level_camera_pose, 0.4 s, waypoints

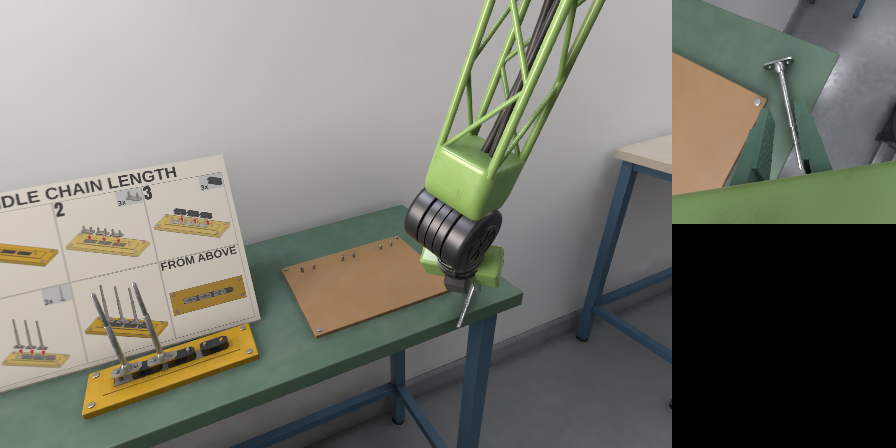R 196 439 568, 30 80 53, 88 -1 -48, 24. Base. Camera 1299, -4 47 88, 100 8 0
R549610392530580553588499452024 B500500500

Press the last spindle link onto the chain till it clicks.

R550611392529579554588500452024
